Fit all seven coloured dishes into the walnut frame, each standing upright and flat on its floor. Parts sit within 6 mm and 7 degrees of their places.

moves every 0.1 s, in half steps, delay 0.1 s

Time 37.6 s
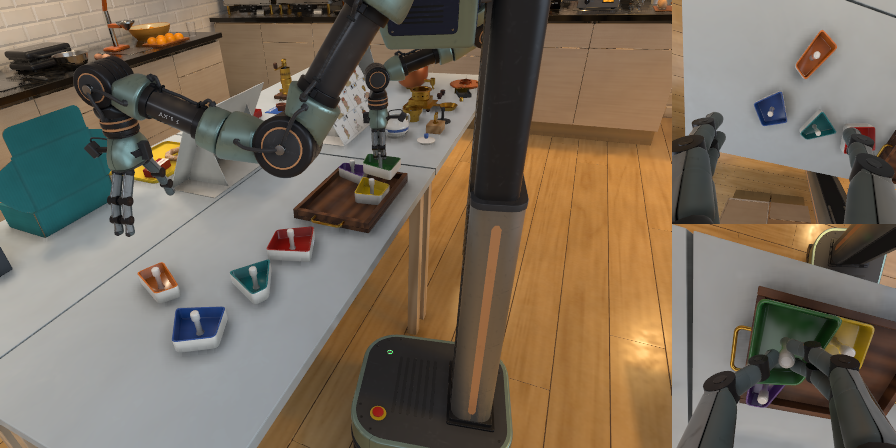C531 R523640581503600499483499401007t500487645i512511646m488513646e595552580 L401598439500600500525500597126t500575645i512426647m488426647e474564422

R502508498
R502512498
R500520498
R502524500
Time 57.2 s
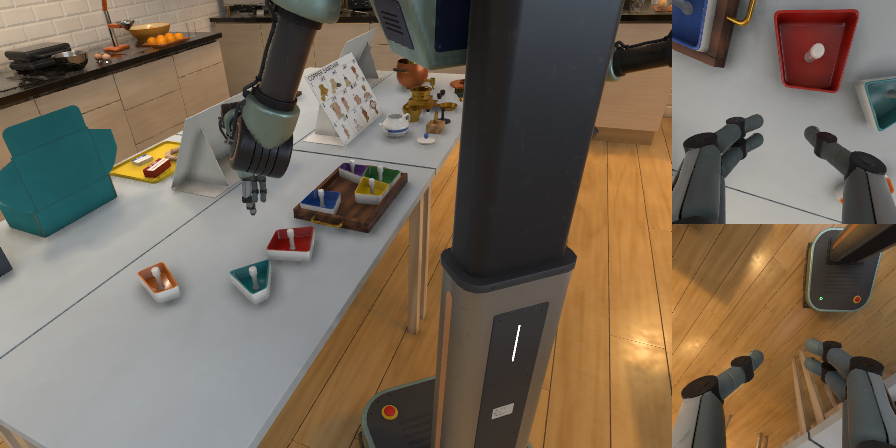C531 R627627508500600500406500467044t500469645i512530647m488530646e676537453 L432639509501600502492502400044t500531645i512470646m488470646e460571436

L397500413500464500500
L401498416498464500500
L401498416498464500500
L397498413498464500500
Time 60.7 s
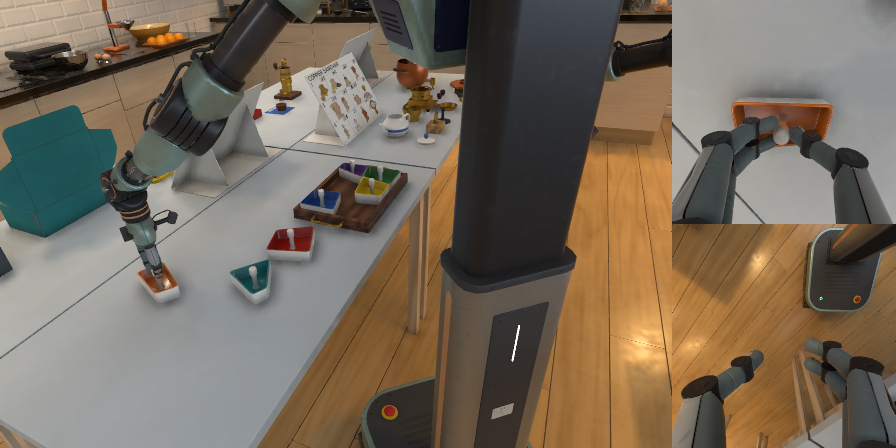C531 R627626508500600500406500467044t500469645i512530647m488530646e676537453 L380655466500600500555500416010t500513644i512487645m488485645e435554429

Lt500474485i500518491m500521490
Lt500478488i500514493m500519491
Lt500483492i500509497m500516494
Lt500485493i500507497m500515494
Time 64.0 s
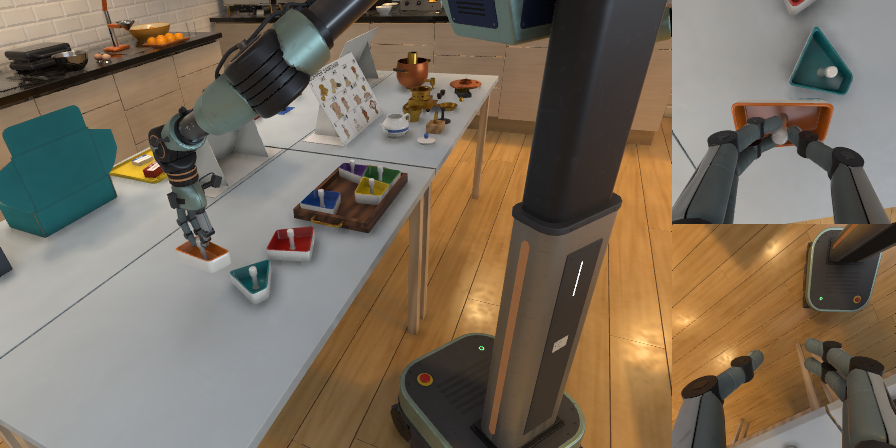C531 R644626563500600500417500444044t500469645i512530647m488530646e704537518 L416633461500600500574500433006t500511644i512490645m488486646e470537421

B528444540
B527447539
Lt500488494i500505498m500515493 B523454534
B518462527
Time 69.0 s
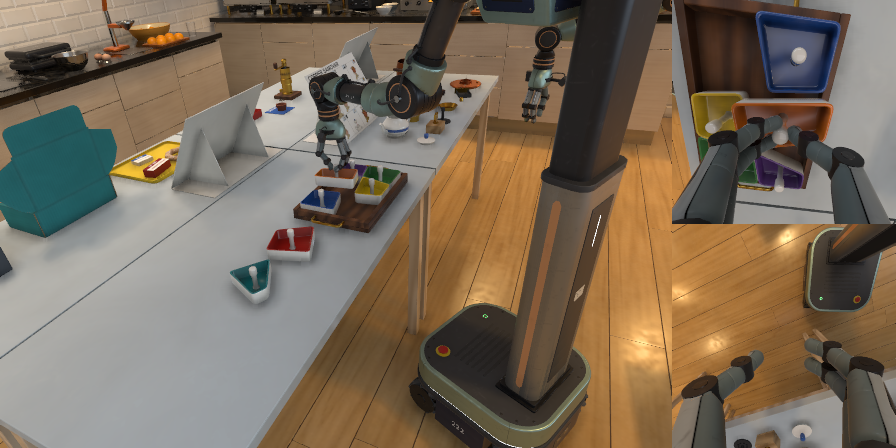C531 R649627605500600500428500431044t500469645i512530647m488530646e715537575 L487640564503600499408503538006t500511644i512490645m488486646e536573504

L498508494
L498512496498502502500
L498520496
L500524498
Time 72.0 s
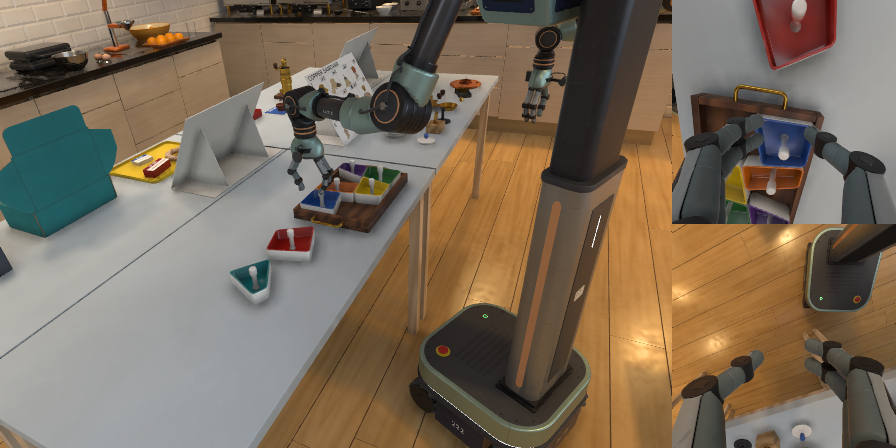C531 R649626605500600500428500431044t500469645i512530647m488530646e715537575 L469640528501600498406502534044t500531646i512470647m488469646e524570472

L449502389502496500500
L456506406502496500500
L468514431
L483520458
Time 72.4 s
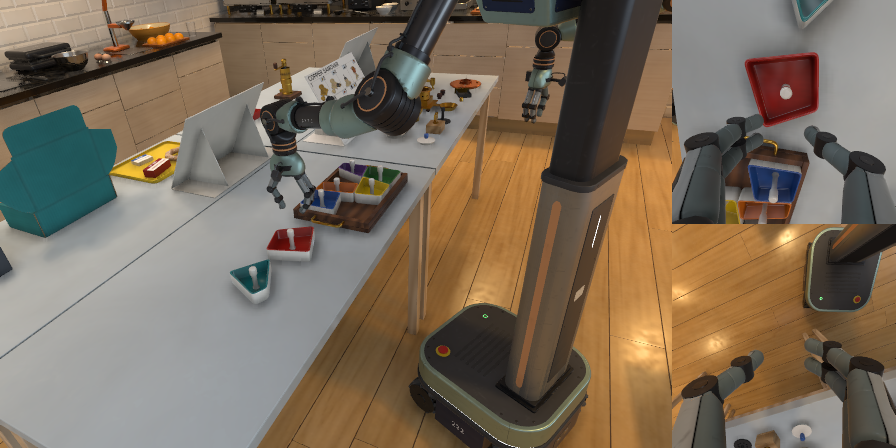C531 R649626605500600500428500431044t500469645i512530647m488530646e715537575 L459640505500600499405501532044t500531646i512470647m488469646e516561455

L494516481
L498508494
L500504500
hold
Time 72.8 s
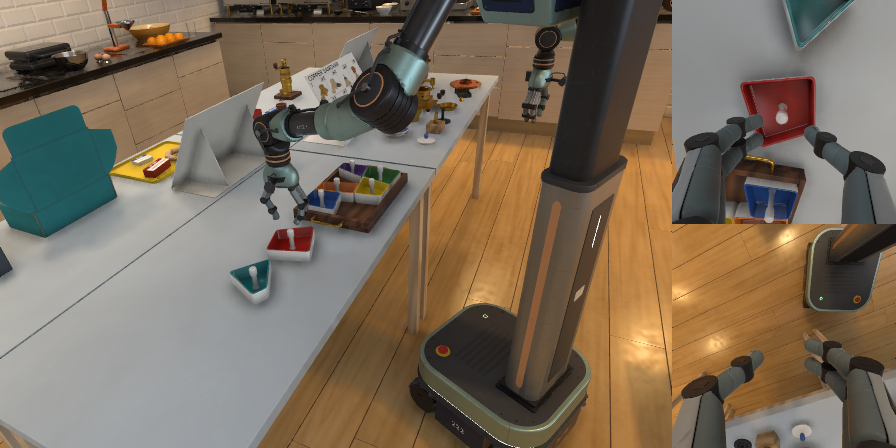C531 R648626605500600500428500431044t500469645i512530647m488530646e715537575 L456644500500600500405501531044t500531646i512470647m488469646e515560453

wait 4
L502498500
hold
L502498500
L502498500
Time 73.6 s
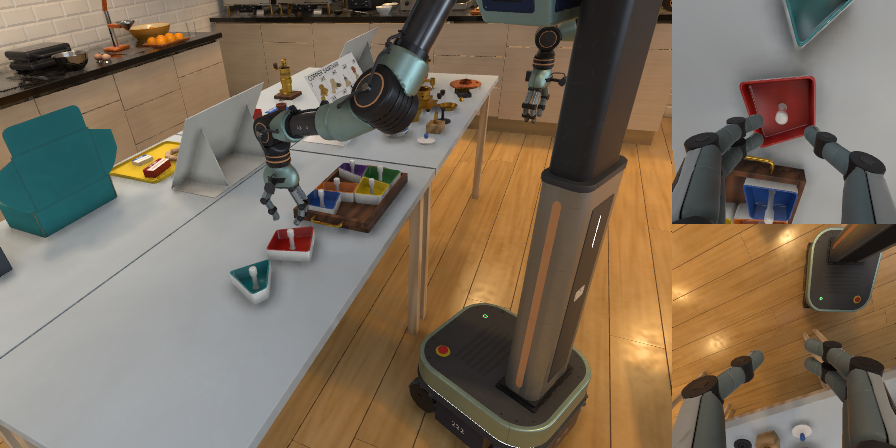C531 R648626605500600500428500431044t500469645i512530647m488530646e715537575 L456644500500600499405500531044t500531646i512470647m488469646e515560454

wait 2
L502512498t500491500i500509500m500508500
L502526498t500488500i500512500m500512500
L500538498t500488500i500512500m500512500
L500544498t500488500i500513500m500512500
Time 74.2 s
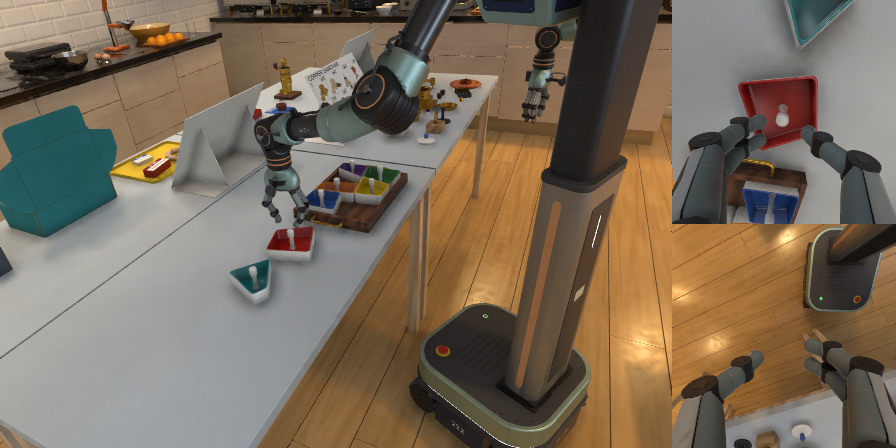C531 R649626605500600500428500431044t500469645i512530647m488530646e715537575 L456647500500600500405500531033t500525646i512476647m488475647e516561455

L500538498t500495500i500506500m500507500
L502524500t500495500i500506500m500505500
L502512498t500499499i500502499m500500499
Lt500494498i500505498m500503499
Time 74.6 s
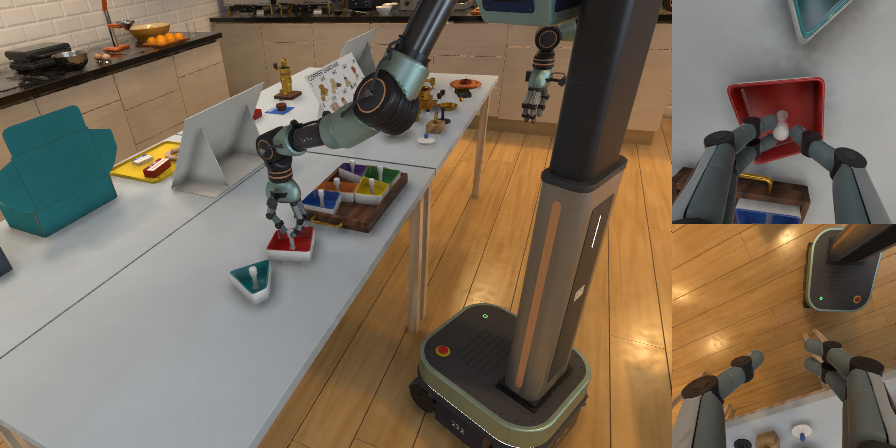C531 R648626605500600500428500431044t500469645i512530647m488530646e715537575 L456655500501600499405501531013t500515646i512485647m488485647e517564460

Lt500489495i500509496m500507497
Lt500491496i500507497m500506498
Li500507497
Lt500491496i500509497m500505498
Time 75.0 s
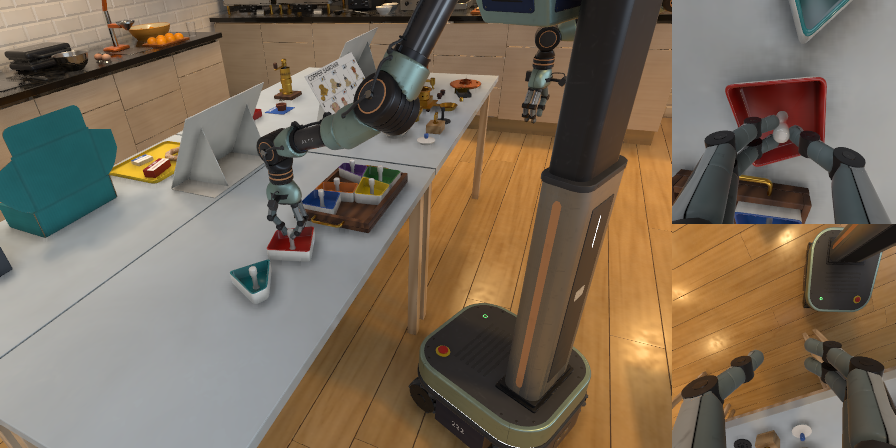C531 R648626605500600500428500431044t500469645i512530647m488530646e715537575 L456655500500600499405501531008t500513644i512487646m488488645e517564460

Lt500488495i500511496m500507497
L500492500t500487495i500512496m500508497
L500484500t500487494m500508497
L500468500
L502452498t500488495i500512495
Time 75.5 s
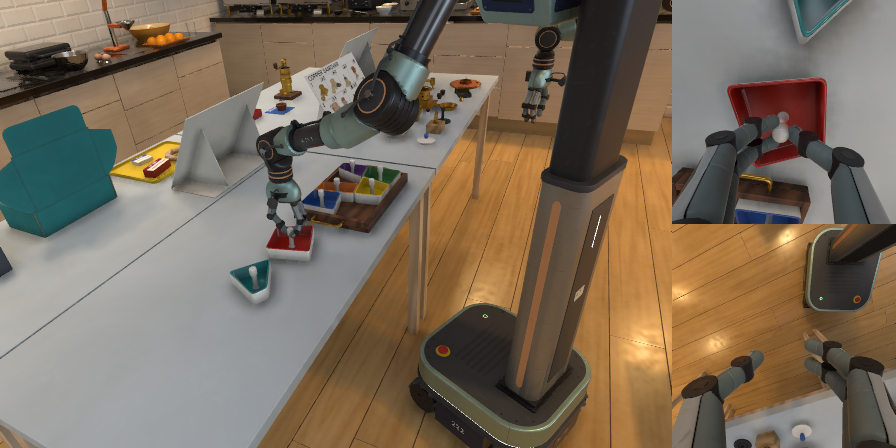C531 R648626605500600500428500431044t500469645i512530647m488530646e715537575 L456653500500600499405500531007t500512644i512487647m488488645e517564460

L502436498
L502426498502498500500t500487494i500513494m500510496
L502428498t500486493i500514494
L502438498500500500500t500485493m500511496
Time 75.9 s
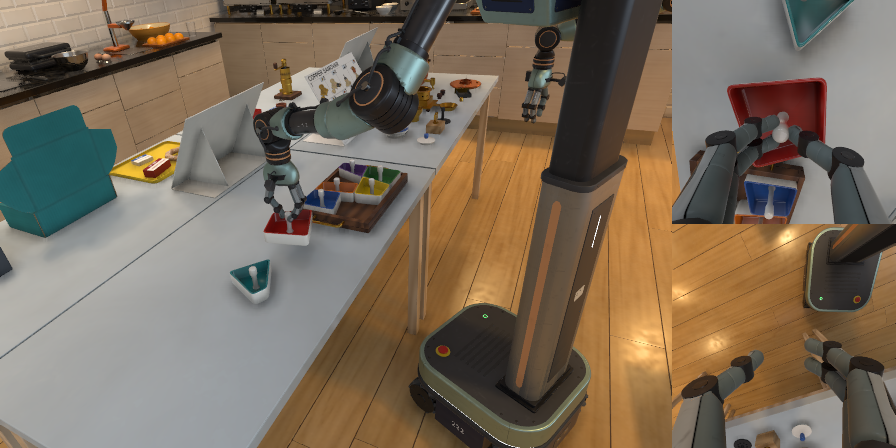C531 R648626605500600500428500431044t500469645i512530647m488530646e715537575 L456640500500600500405500531007t500512645i512487646m488488645e515559452

L500454498t500486493m500510496
L500472500t500486494
L502486500
hold
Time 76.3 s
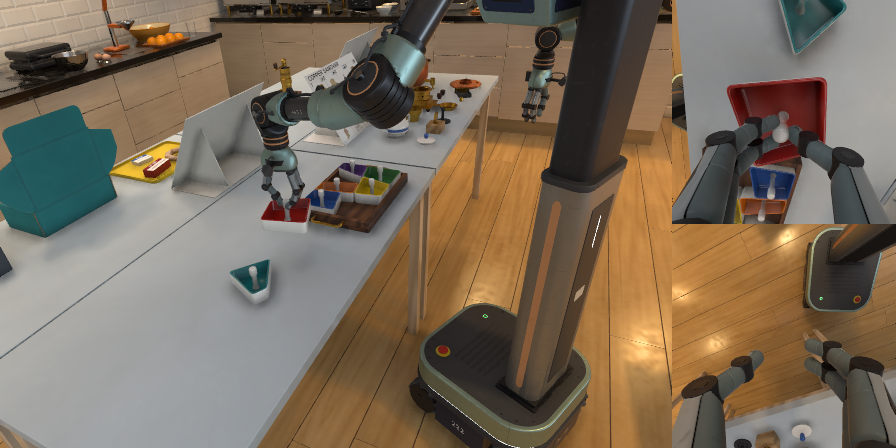C531 R648626605500600500428500431044t500469645i512530647m488530646e715537575 L456633500500600500405500531007t500512645i512487646m488489645e512554447

Lt500487494i500513495m500509497
Lt500488494i500512495
L502498500500498500500t500488495m500508497
L511498507500492500500t500489495
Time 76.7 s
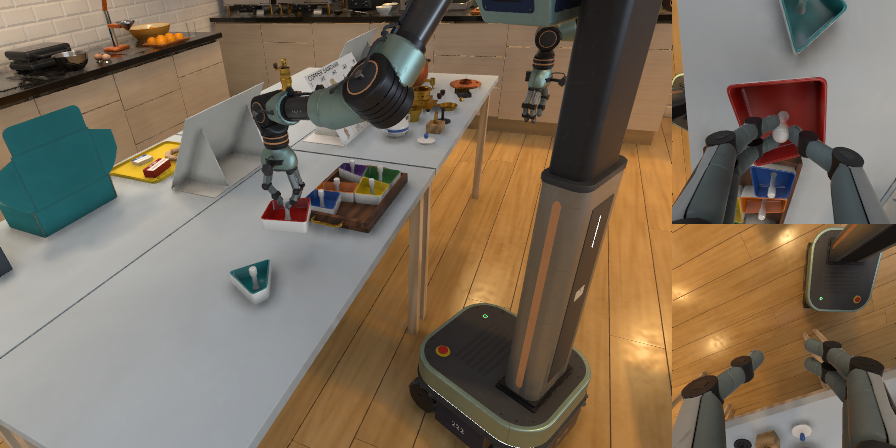C531 R648626605500600500428500431044t500469645i512530647m488530646e715537575 L456633500500600500405500531007t500512645i512487646m488488646e512554447

L525496518500480498500i500511496
L549496538502462498500m500507497
L570496554502442498500t500490496
L591498570500426496500
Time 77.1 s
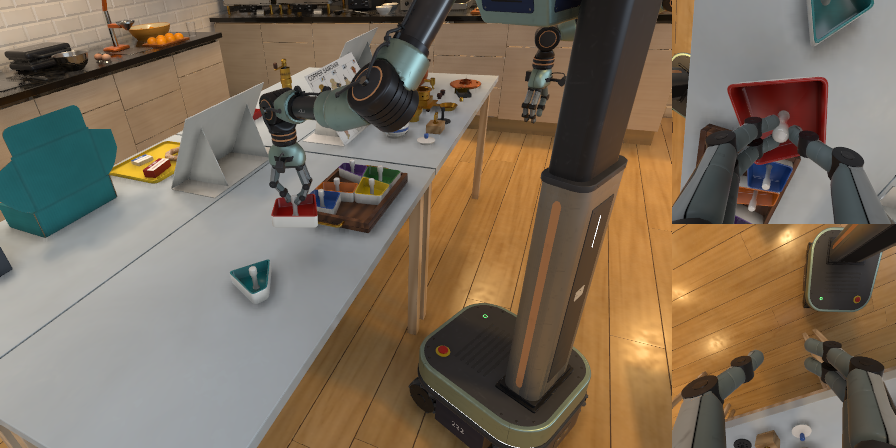C531 R648626605500600500428500431044t500469645i512530647m488530646e715537575 L463633505501600501401501511007t500512645i512487647m488488646e514556448

L600496578500416496500
L605496585500412496500t500491496i500510496
L604498583500412496500m500506497
L592502574498420496500i500509496
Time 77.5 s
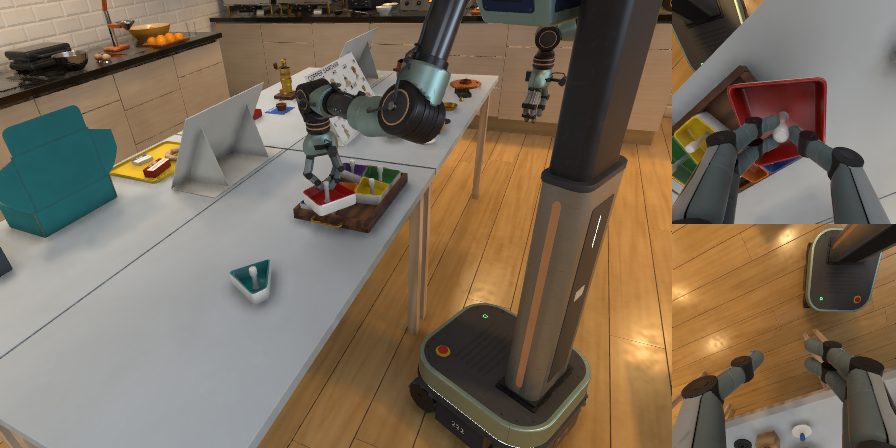C531 R649626605500600500428500431044t500469645i512530647m488530646e715537575 L484633522502600502411503454007t500512645i512487647m488489646e528567456

L581510565498430496500m500506498
L558524547500450496500
L536534527500470496500i500510496
L515530509500486498500
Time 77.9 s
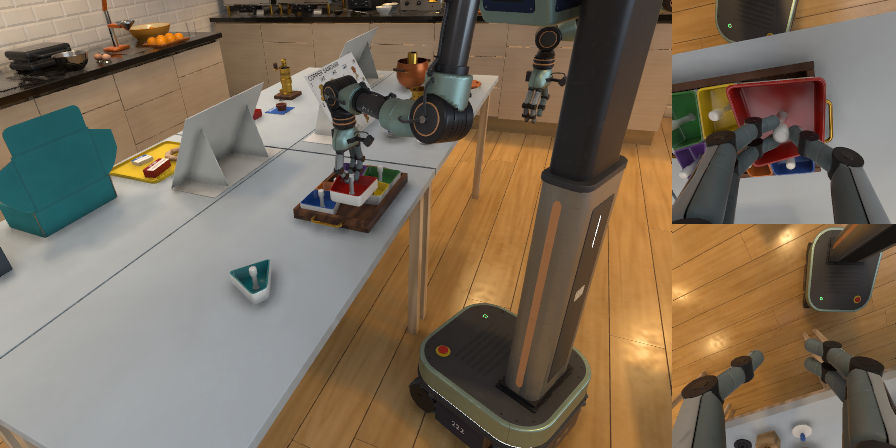C531 R649627605500600500428500431044t500469645i512530647m488530646e715537575 L499637534504600502440504420007t500512645i512487646m488488646e544576469

L504518502
L500508498
L500502498502500500500
hold
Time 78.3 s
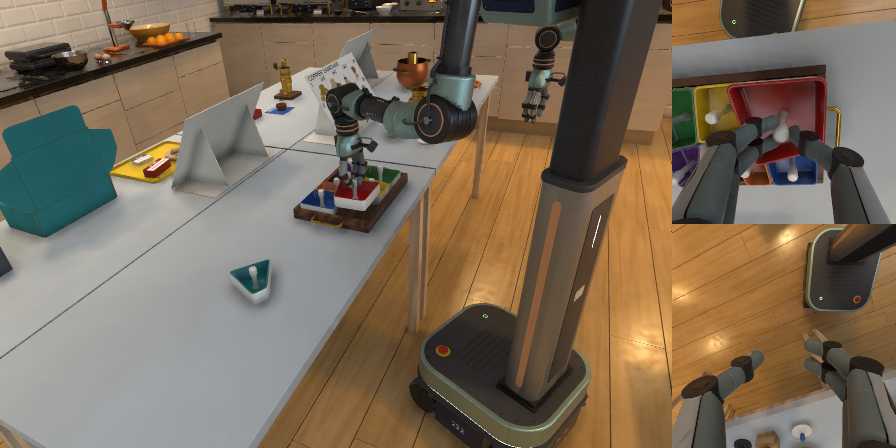C531 R648626605500600500428500431044t500469645i512530647m488530646e715537575 L500641535504600503443505418007t500512645i512487646m488488646e547576472

hold
hold
hold
Lt500492497i500509497
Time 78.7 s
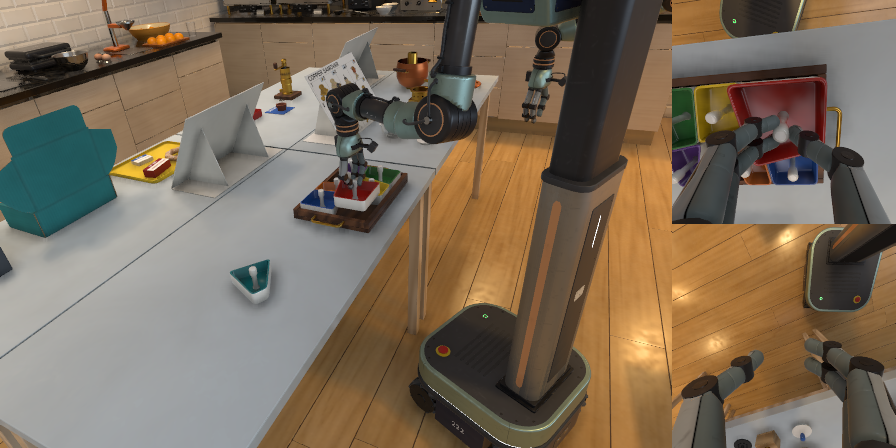C531 R649627605500600500428500431044t500469645i512530647m488530646e715537575 L500641535504600503443505418007t500512645i512487646m488488646e547576471

hold
L500498496
hold
Li500508497m500505498
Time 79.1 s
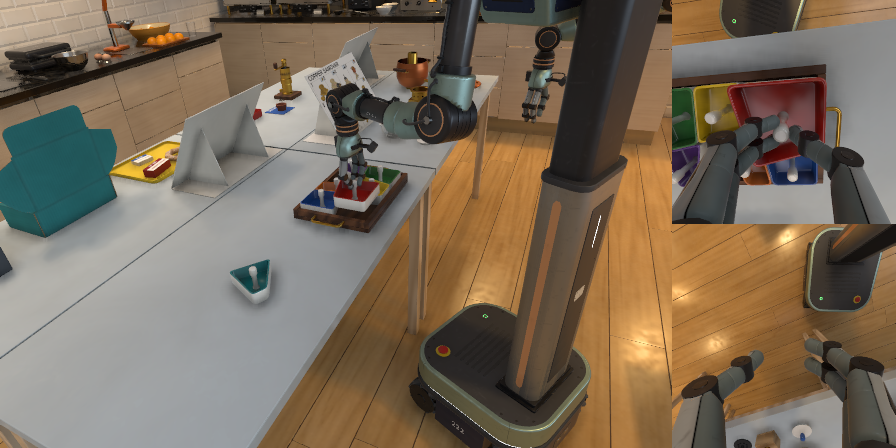C531 R649627605500600500428500431044t500469645i512530647m488530646e715537575 L500641535504600503443505418008t500513645i512487647m488489646e547576471

L500496498t500493497
Li500507497m500504498
L500498498498500502500t500494497
L502502500
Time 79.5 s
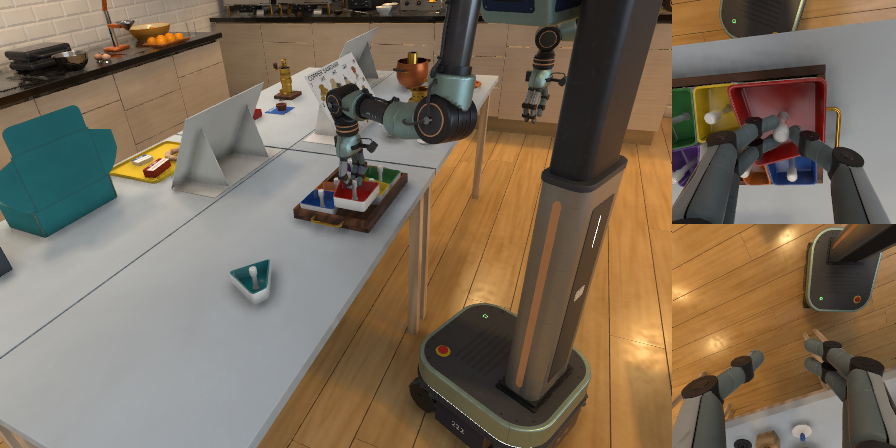C531 R649627605500600500428500431044t500469645i512530647m488530646e715537575 L500641535504600503443505418008t500513645i512487647m488488646e547576471

L502508500498498502500t500493497
L500512498t500491497i500508497m500506498
L500518498500500502500t500489496i500510496m500507497
L500524498
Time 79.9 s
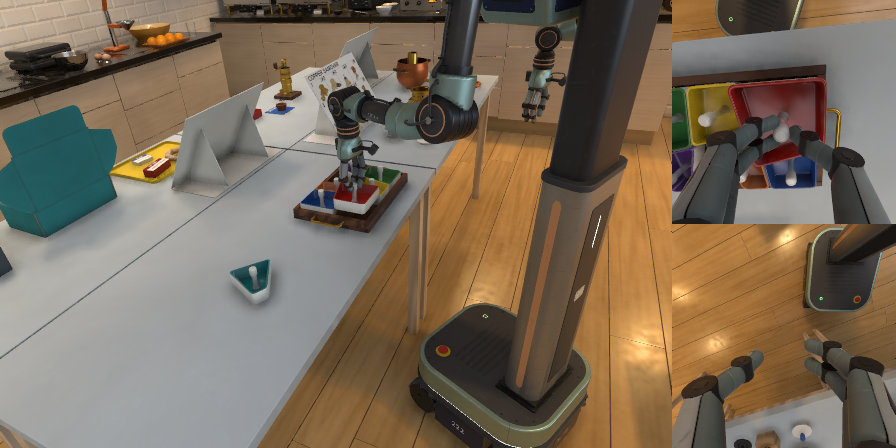C531 R649627605500600500428500431044t500469645i512530647m488530646e715537575 L500643535503600501444503417008t500513645i512487647m488489645e548577472

L502526498
L500524498t500491496
L500520500i500509497
L500516500t500492497m500506498
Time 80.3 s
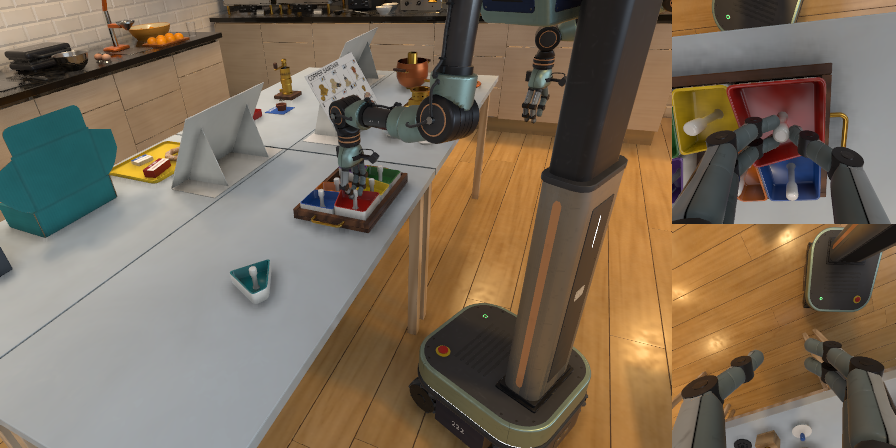C531 R649627605500600500428500431044t500469645i512530647m488530646e715537575 L500649535503600501444503417007t500512645i512487647m488489645e548577474

L500510498i500508497
L500506498m500505498
Lt500493497
Li500507497
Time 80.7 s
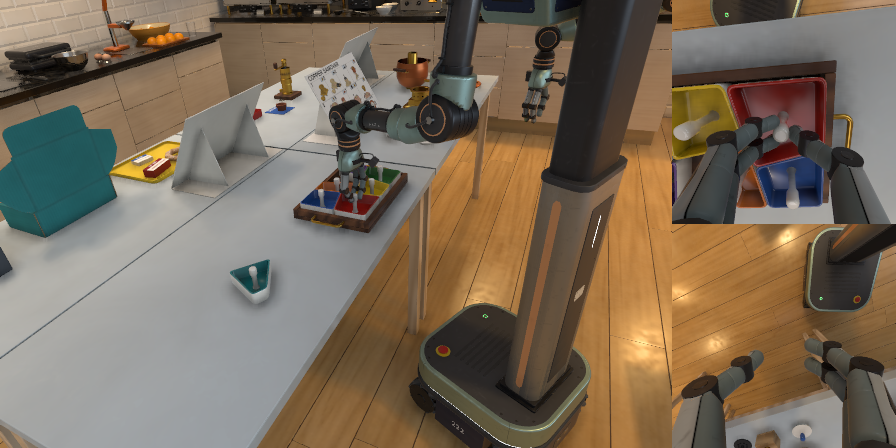C531 R649627605500600500428500431044t500469645i512530647m488530646e715537575 L500652535502600502444503417008t500513645i512487647m488488646e548577474

Lt500494497m500504498
hold
L500500498t500495498i500505498m500503498
L500498498500498500500t500498500i500502500m500501500
Lt500501500i500499500m500499500
Lt500502500i500498500m500498500
L500496498t500503500i500497500m500497500
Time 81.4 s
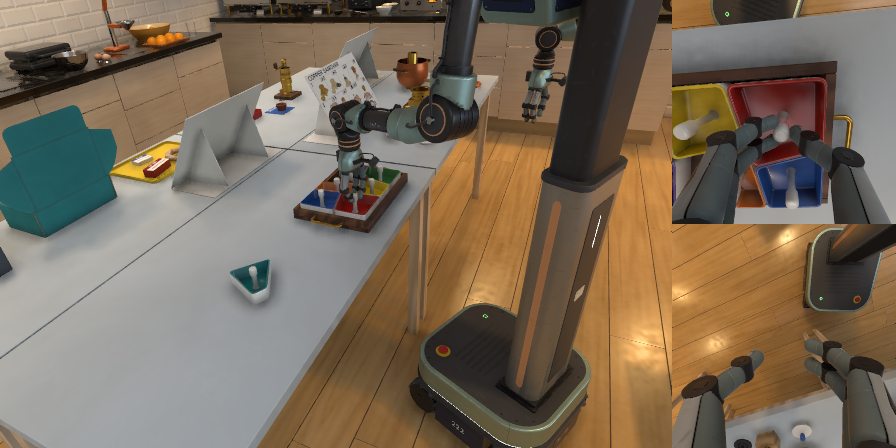C531 R649627605500600500428500431044t500469645i512530647m488530646e715537575 L500651535502600501444503417010t500514646i512486647m488487646e548577475

L500490498t500504500i500496500m500496500
L500480496500502500500t500512500i500488500m500487501
L500460496t500515500i500485500m500485501
L498444496500500500500
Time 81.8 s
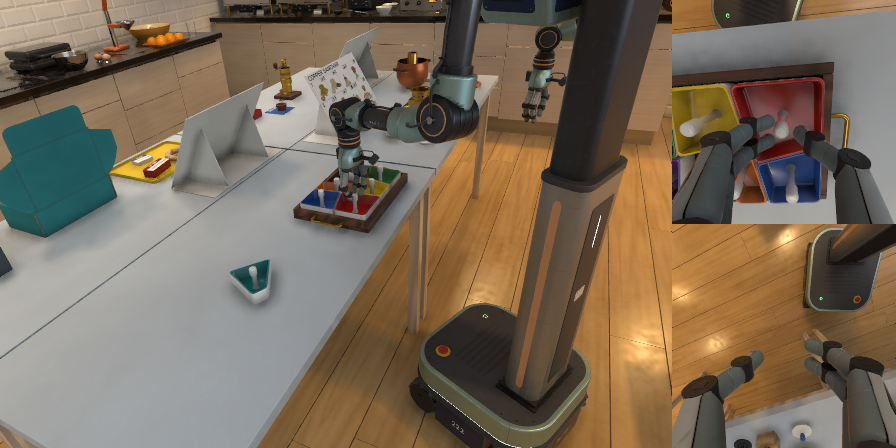C531 R649627605500600500428500431044t500469645i512530647m488530646e715537575 L500649535502600501444503417025t500521646i512479647m488480646e548577474

L491448489500498500500
L482468476500494500500t500503500m500497500
L464484453500490500500
L446494429500484500500i500500499m500499500
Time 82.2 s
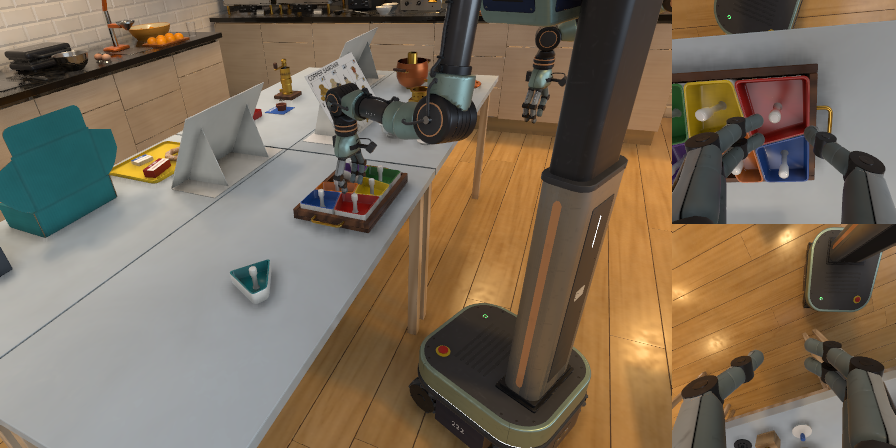C531 R649627605500600500428500431044t500469645i512530647m488530646e715537575 L497640532502600502446502416044t500531646i512469647m488470647e546576470

L429500412500480500500
L418500399500478500500
L418500397500478500500
L418498397500476500500
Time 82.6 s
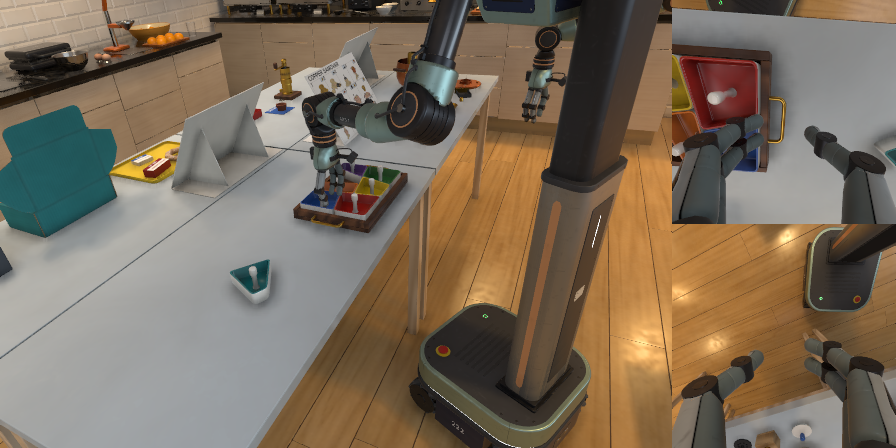C531 R648626605500600500428500431044t500469645i512530647m488530646e715537575 L482640513502600501459502409045t500531646i512470646m488470647e531568453

L416498397500476502500
L418498399498478502500
L420498399498478502500
L416498397500476502500
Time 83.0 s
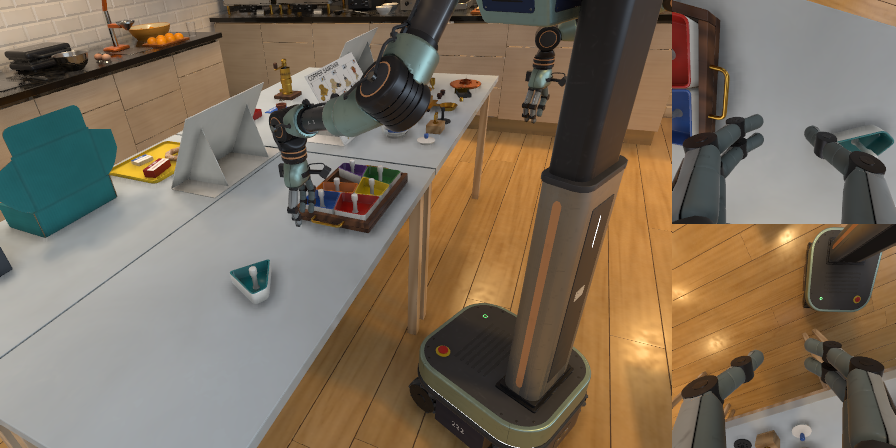C531 R649626605500600500428500431044t500469645i512530647m488530646e715537575 L464640492501600501474501403045t500531646i512470646m488470647e517553440

L416498397500476500500
L418500399500478500500
L427502410498480502500
L436506420498482502500
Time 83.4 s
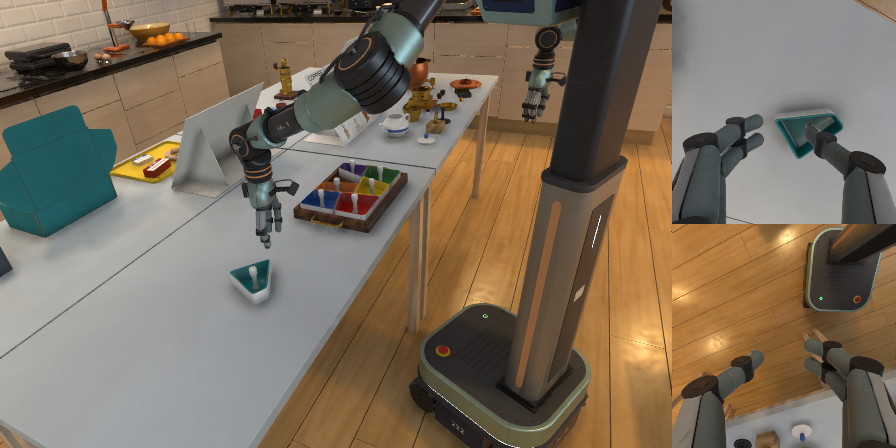C531 R648626605500600500428500431044t500469645i512530647m488530646e715537575 L447640471501600501491501400045t500531646i512470646m488470647e509544437

L456512444498488502500
L473518464500492502500
L489516485
L498510496
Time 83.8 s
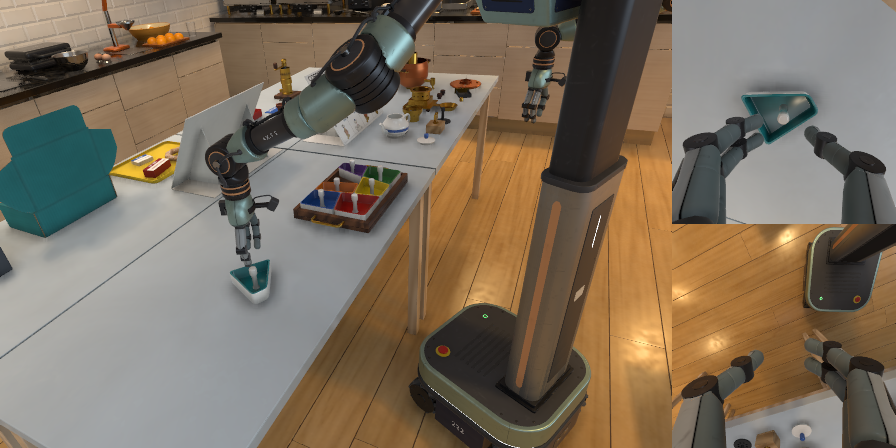C531 R648626605500600500428500431044t500469645i512530647m488530646e715537575 L438643460500600501499501400045t500531646i512470646m488470647e506545442

L502504500
L502500500
hold
hold
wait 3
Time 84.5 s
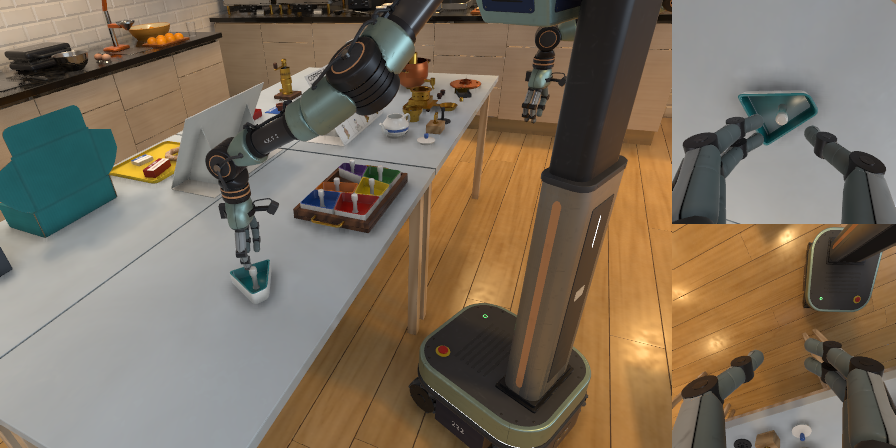C531 R648626605500600500428500431044t500469645i512530647m488530646e715537575 L438644460500600500499500400045t500531646i512470646m488470647e506546444

L502498502
hold
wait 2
L502512500t500491500i500508500m500509500
L502526500t500488500i500511500m500512500
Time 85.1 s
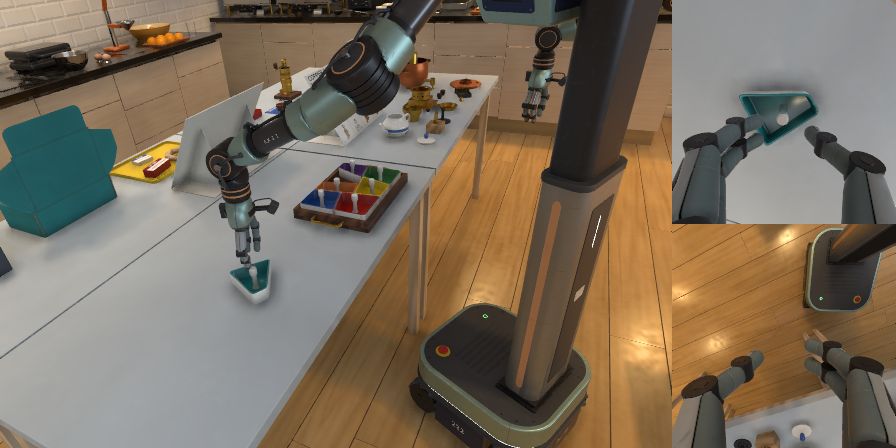C531 R648626605500600500428500431044t500469645i512530647m488530646e715537575 L438644460500600500499500400044t500531646i512470646m488470647e506546444

L500540498t500488500i500511500m500512500
L498544498t500487500i500511500m500513500
L500540500t500494500i500510500m500506500
L502526500t500494500i500504500m500506500
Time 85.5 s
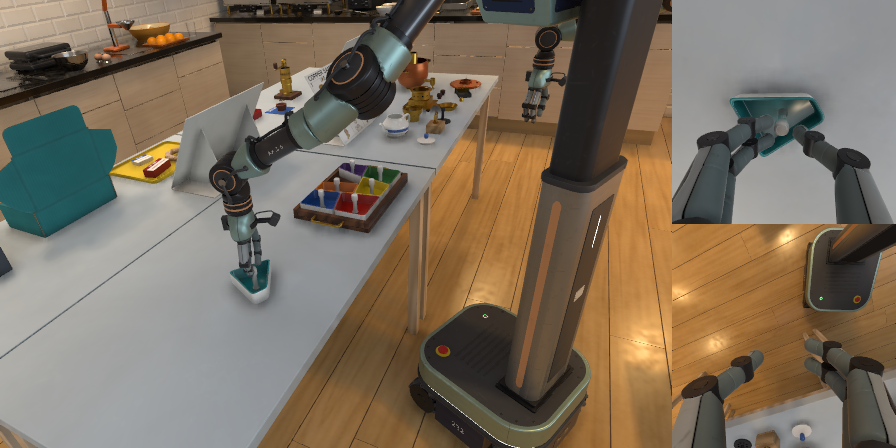C531 R648626605500600500428500431044t500469645i512530647m488530646e715537575 L438653460500600501499501400016t500517646i512482646m488484647e505551451

L502512500i500505500
Lt500494498i500502499m500505498
Lt500489495i500506497m500508496
Lt500489495i500506497
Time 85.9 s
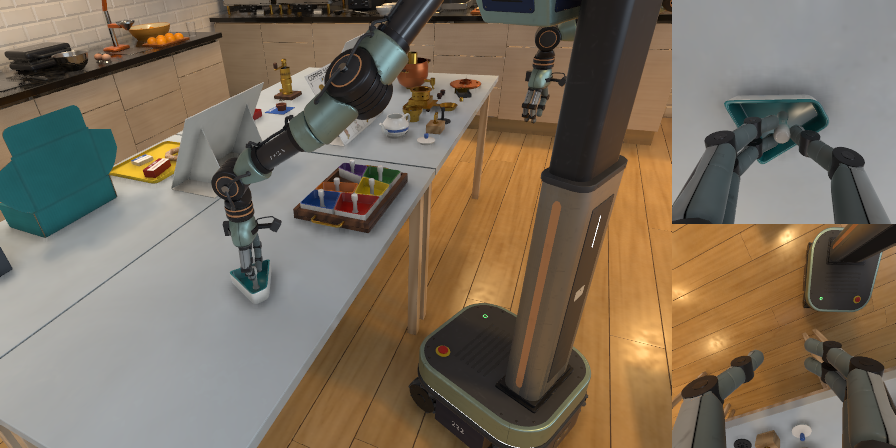C531 R648626605500600500428500431044t500469645i512530647m488530646e715537575 L438655460500600500499500400010t500514646i512487646m488487647e504553456

Lt500492496i500504498m500505498
Lt500491496i500505498m500507498
L502496500t500490496i500507498m500508498
L502492500t500489496m500509497
L502484498
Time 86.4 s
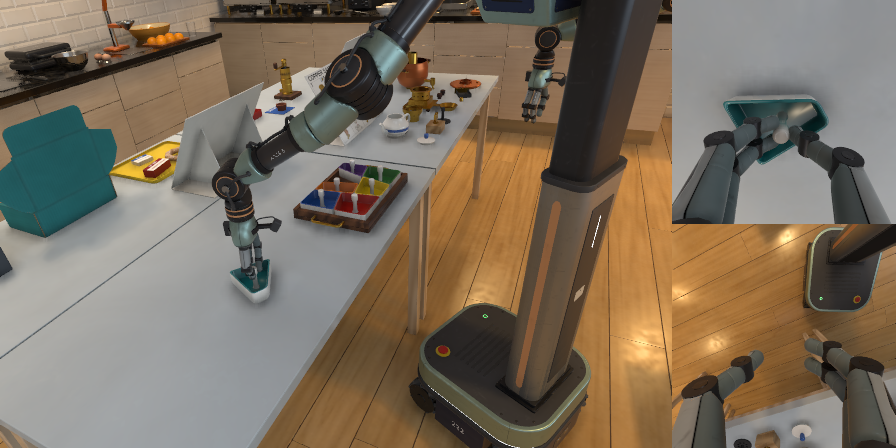C531 R648626605500600500428500431044t500469645i512530647m488530646e715537575 L438655460500600500499500400008t500512645i512487646m488488646e504553455

L500468498
L500452498t500491496m500508497
L502434500t500493497i500506498m500507497
L502426500t500492497
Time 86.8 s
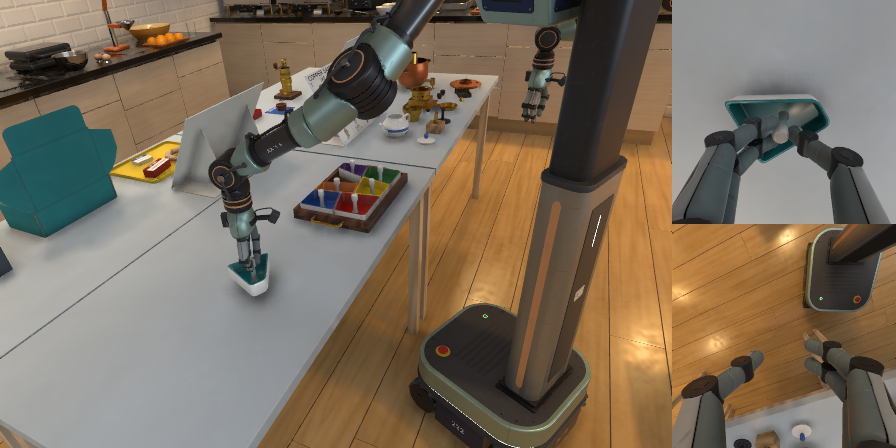C531 R648626605500600500428500431044t500469645i512530647m488530646e715537575 L438648460500600500499500400007t500512645i512487646m488488647e505550449

L502428500m500508497
L502438500t500491496
L502456500t500492496
L502472502t500492497
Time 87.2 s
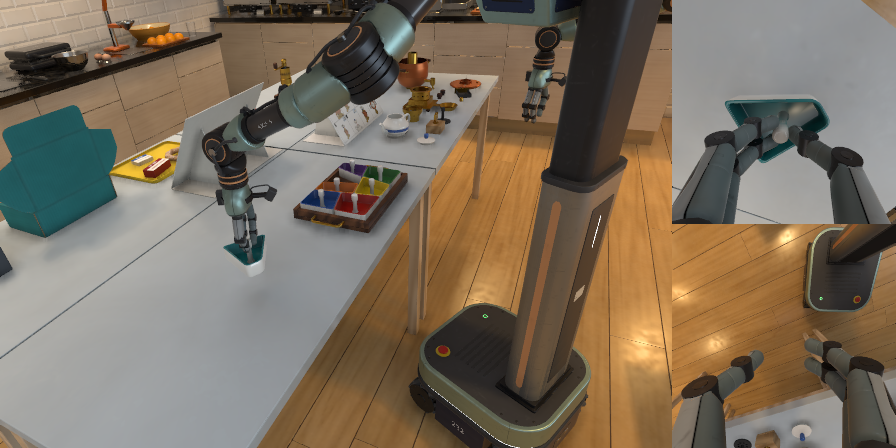C531 R648626604500600500428500431044t500469645i512530647m488530646e715537575 L438635460500600500499500400008t500512645i512487646m488488647e505540438

L504486500t500493497m500507497
L502492500
Lt500492497
hold
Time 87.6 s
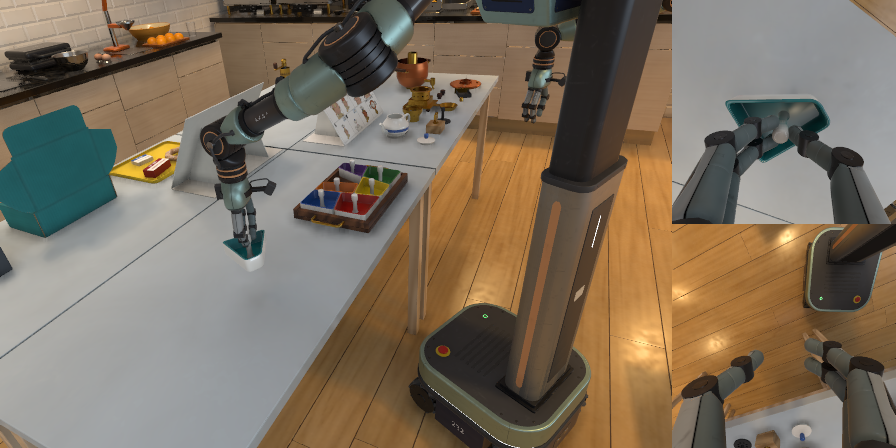C531 R648626605500600500428500431044t500469645i512530647m488530646e715537575 L438633460500600500499500400008t500512645i512487646m488488646e504536435

L502498502
L507498513500498500500
L516496527500494500500
L530496555500490500500
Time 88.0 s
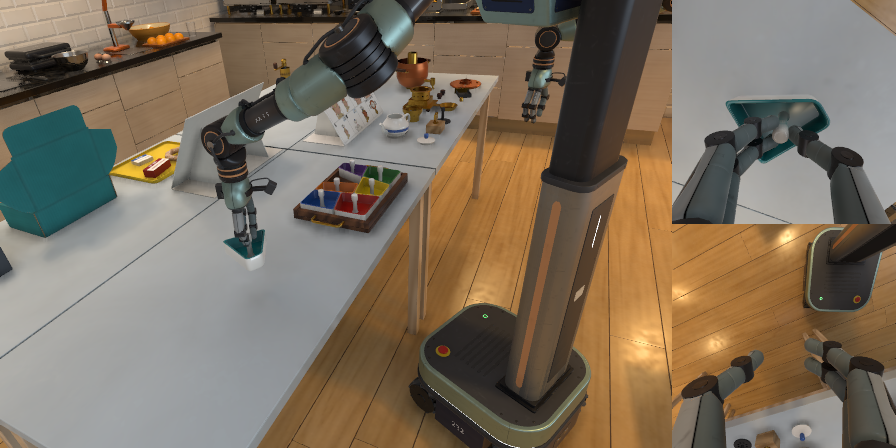C531 R648626604500600500428500431044t500469645i512530647m488530646e715537575 L439633462500600500500500400008t500512645i512487646m488488646e504536436

L541496582500486502500
L551498607500484502500
L558496621502482502500
L560496625502480500500
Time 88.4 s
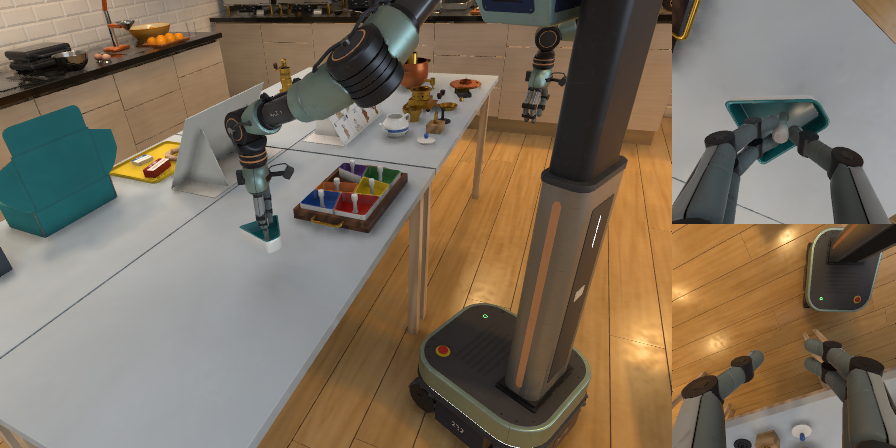C531 R648626604500600500428500431044t500469645i512530647m488530646e715537575 L448633480499600500510500401008t500512645i512487646m488488646e506541437

L560498623502480500500
L562498626502480500500t500493497i500505498
L560498623502480502500
L562496626502480502500
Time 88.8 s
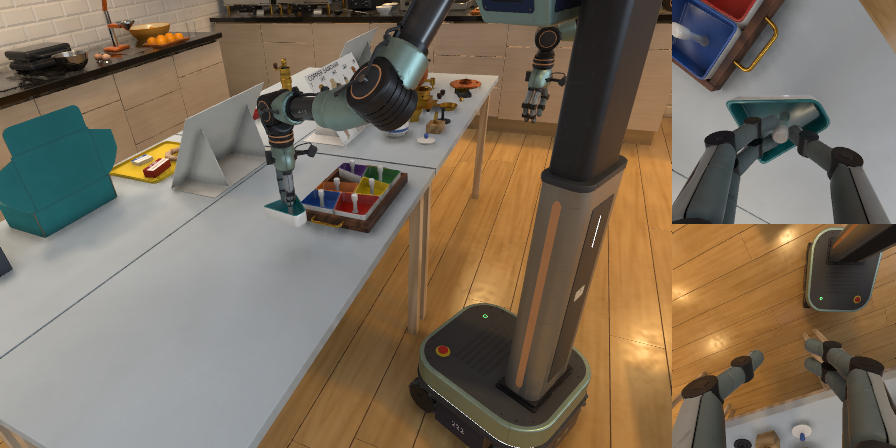C531 R648626605500600500428500431044t500469645i512530647m488530646e715537575 L460633506498600501525501403008t500512645i512487646m488488646e514556447

L562498626502480502500
L558498623502480502500
L560498623502480500500
L560496621502480500500
